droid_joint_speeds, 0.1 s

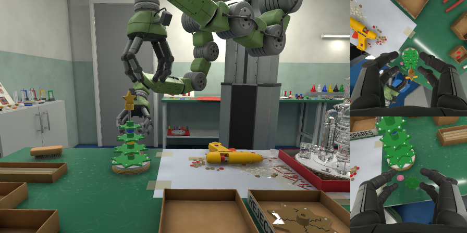R joints 4 -27 43 81 57 -75 64, 532 -98 79, 56 48 -68, 62 -78 -5, 49, tips 18 -33 147, 18 33 147, -18 33 147, -18 -33 146. L joints -11 24 69 19 121 146 -56, 603 94 271, 0 0 -100, 99 -14 0, 44, tips 19 30 146, 18 -30 147, -18 -30 147, -18 30 147. Torso joints 725. Base. Camera 936 532 270, -69 -70 -18, -72 70 1

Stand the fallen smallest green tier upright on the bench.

[-0.37, 0.30, 0.35, -0.39, -0.58, -0.81, 1.13, 0.61, 0.000, 0.000, 0.000, 0.000, 0.000, 0.000, 0.000, 0.000, 0.000, 0.000, 0.000, 0.000, 0.00, -0.01, 0.01, 0.00, 0.00, 0.00, 0.00, 0.65, 0.000, 0.000, 0.000, 0.000, 0.000, 0.000, 0.000, 0.000, 0.000, 0.000, 0.000, 0.000, 0.000, 0.000, 0.000, 0.00]
